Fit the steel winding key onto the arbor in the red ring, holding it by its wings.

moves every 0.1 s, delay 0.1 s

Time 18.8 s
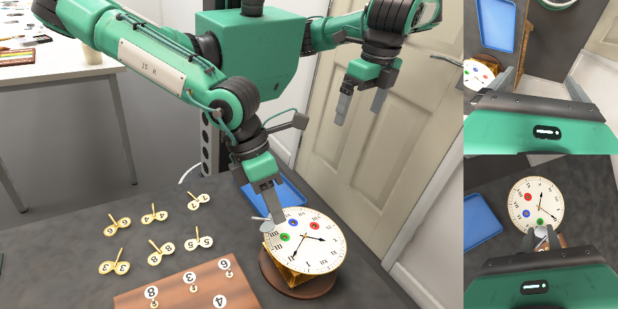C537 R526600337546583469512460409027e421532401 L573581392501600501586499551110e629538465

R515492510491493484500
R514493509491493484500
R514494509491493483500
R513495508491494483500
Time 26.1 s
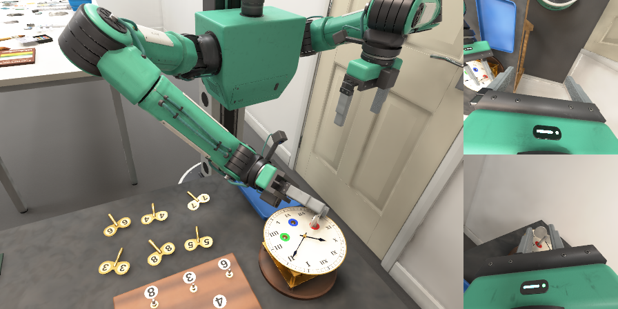C537 R548604344573497432452427452035e439542388 L573581392501600501586499551110e629538465

R485496519
R478490523500500500525
R474483525
R474476525e466490520
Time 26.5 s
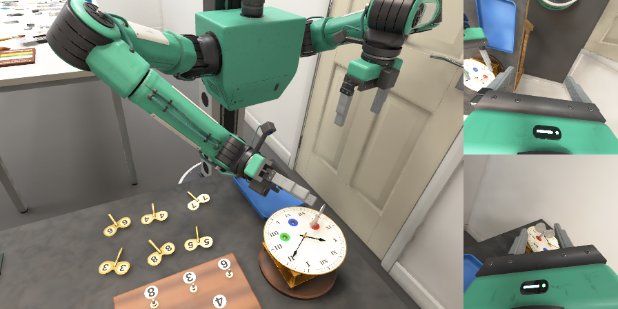C537 R538600353573498432453427451060e429541392 L572581392501600501586499551110e629538465

R480475521
R487479515
R494488508
hold
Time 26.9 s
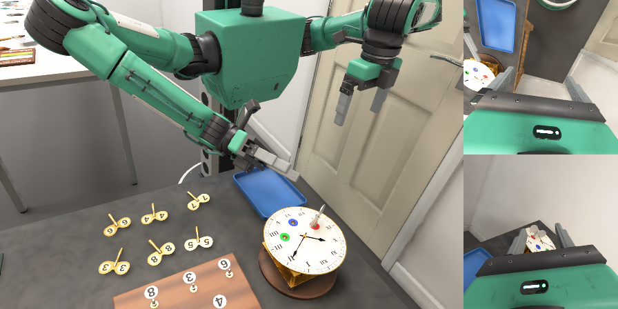C537 R533593358573498432453427451060e419537399 L573581392501600501586499551110e629538465

hold
hold
hold
hold
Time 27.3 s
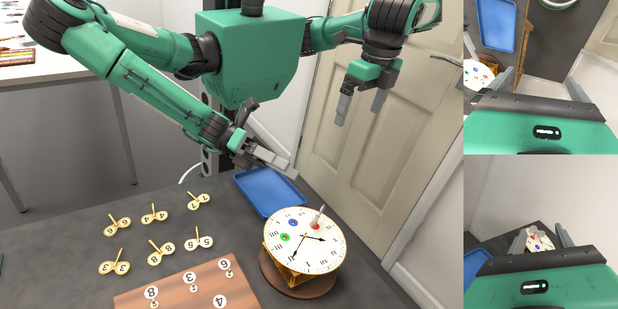C537 R533593358573498432453427451060e419537399 L573581392501600501586499551110e629538465

hold
hold
hold
hold
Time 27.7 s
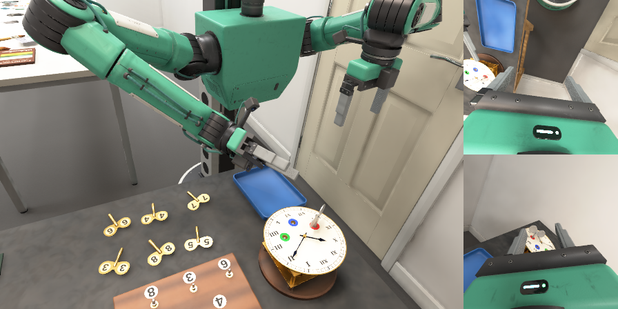C537 R533593358573498432453427451060e419537399 L573581392501600501586499551110e629538465

hold
